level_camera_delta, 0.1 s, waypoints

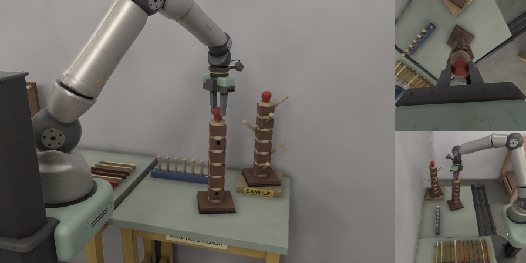R 73 313 1137, 0 100 0, 64 0 -77, 35. Base. Camera 1391, 0 32 95, 100 -1 0

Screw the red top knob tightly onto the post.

R500501500500531500498 B500499500
